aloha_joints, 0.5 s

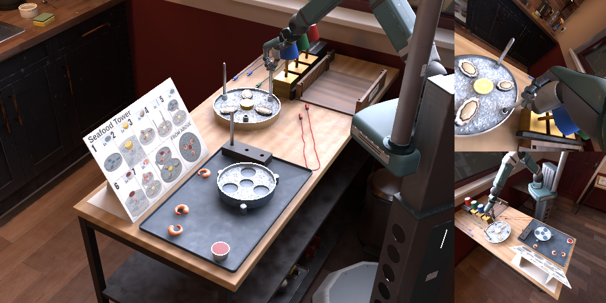R joints -16 39 98 6 0, 656 190 1026, 0 0 -100, 96 28 0, 2, tips 15 37 124, 25 53 126, 6 56 125. Torso joints 744. Base. Camera -990 1106 2016, 73 -33 -60, -41 -91 -1
[-0.284, 0.680, 1.711, 0.107, 0.001, 0.02, 0.015, 0.037, 0.124, 0.025, 0.053, 0.126, 0.006, 0.056, 0.125, 0.744, 0.000, 0.000, 0.000]

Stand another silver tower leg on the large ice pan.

[-0.283, 0.696, 1.722, 0.079, 0.000, 0.10, 0.014, 0.032, 0.125, 0.025, 0.058, 0.126, 0.006, 0.060, 0.125, 0.745, 0.000, 0.000, 0.000]
